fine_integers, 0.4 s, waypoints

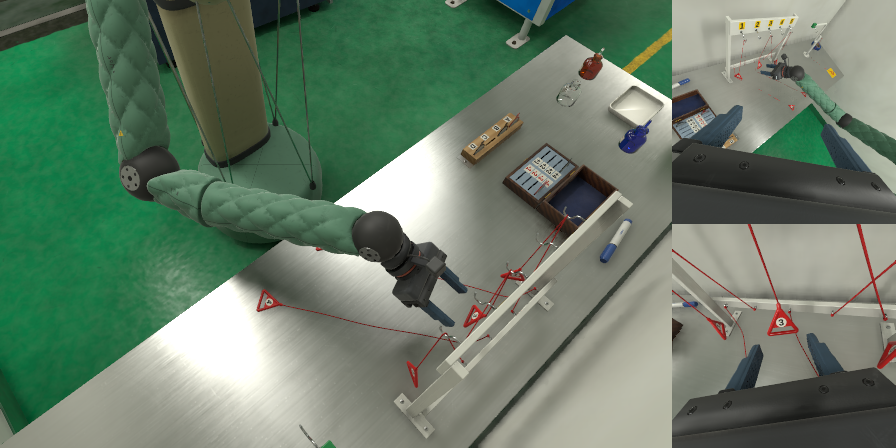R 998 -176 950, 75 31 -58, 38 -93 0, 62. L 693 190 1377, 34 -70 -63, -75 -61 27, 110. Camera 1065 -553 1767, -36 34 -87, 66 75 3
99848,-17622,95035,-26011,-5085,-13312,6202,69261,18953,137660,22384,-8977,8525,11000

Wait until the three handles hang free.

95146,-19593,96756,-26027,-5092,-13297,6802,69259,18942,137663,22388,-8987,8536,11000
